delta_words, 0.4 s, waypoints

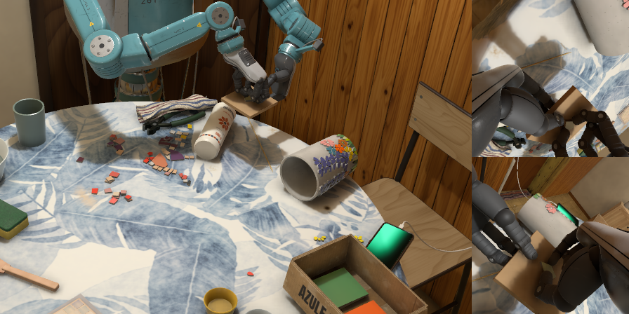R 101 1004 1542, 0 100 -1, 75 0 -67, 6, tips 18 32 107, 18 60 108, 7 45 63. L 129 1006 1573, -67 -1 -75, -8 -99 9, 2, tips 16 -38 124, 18 -56 125, 3 -55 125. Camera 1904, 4 61 79, 100 -7 0

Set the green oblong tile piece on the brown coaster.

R up 19 cw 1 open 8t500494501i499507499m500499504 L up 1 tipaway 0 close 2t504469485i501521491m502510495
